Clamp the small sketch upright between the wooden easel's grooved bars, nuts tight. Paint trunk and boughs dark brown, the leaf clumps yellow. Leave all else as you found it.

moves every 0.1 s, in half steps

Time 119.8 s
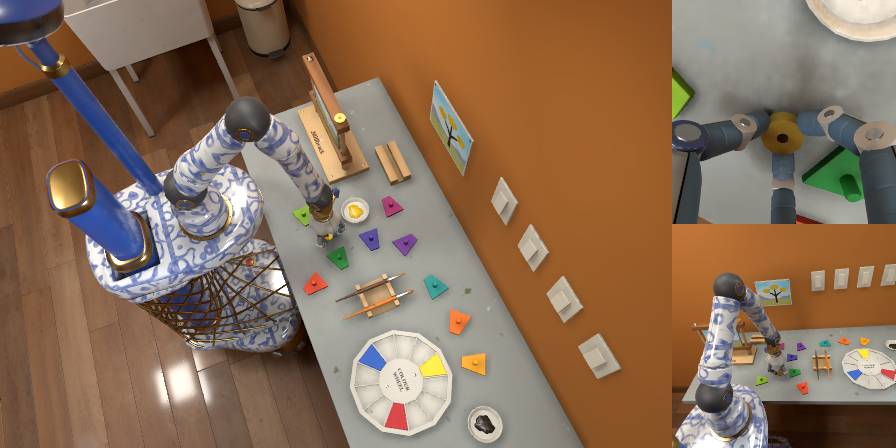C565 R468868411500600501561500421024t500480645i517509645m482510645e437731418

hold
R500498500
R500484500i474487484m528485483
R499466502
R498444505500496500500
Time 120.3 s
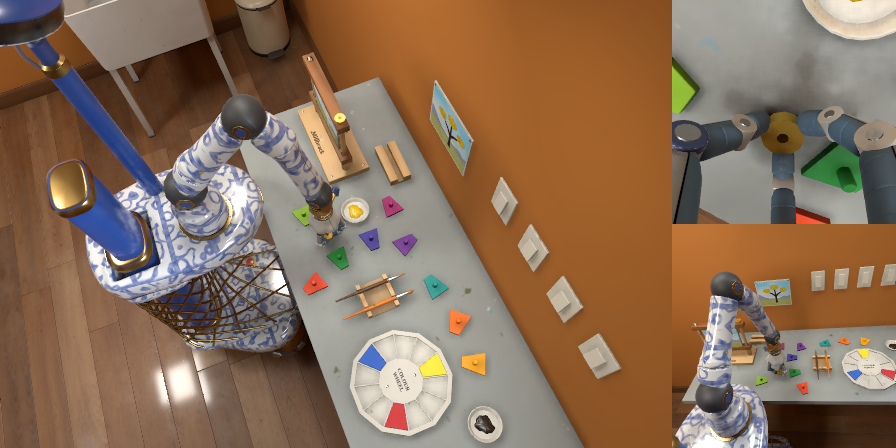C565 R468865411500600501561500421024t500480645i517510645m482510646e434728419

R498430514499488497500t500520490i475487484
R495428535500470491500t500519490m527485483
R491432555500452485500
R488436567497440481500i476487485m526486483
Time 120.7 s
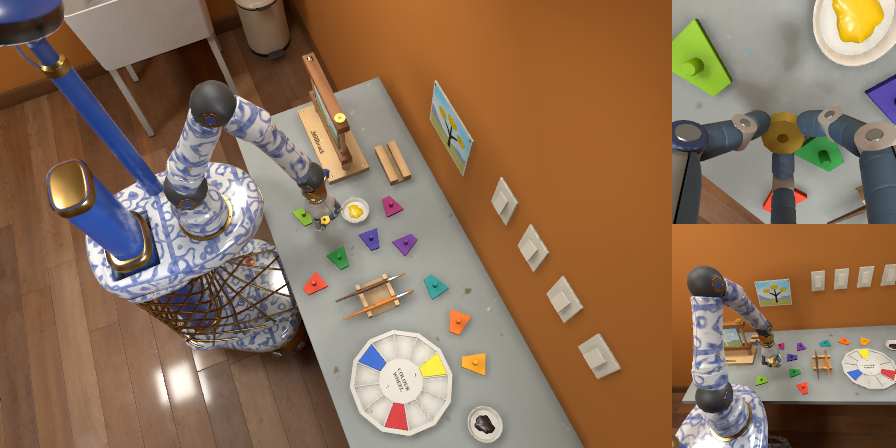C565 R466850418507600501577495436024t500480645i517510645m482510646e419719422

R486438575497434481500t500518491m527486483
R485438577497432483500
R487438573494430484500
R489440574494430484500i476488486
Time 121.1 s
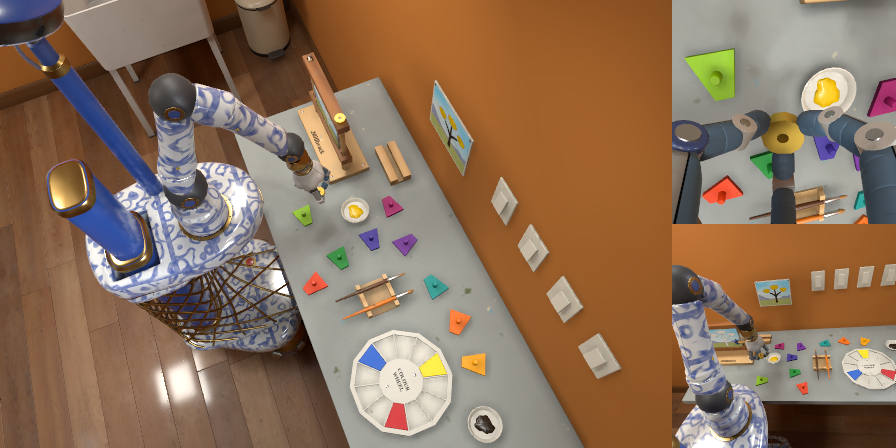C565 R464836434520598504597481483024t500480645i517510645m482510646e400712421

R489444574496430485500
R490446572493432486500
R489446569493432486500
R489448568492432488500
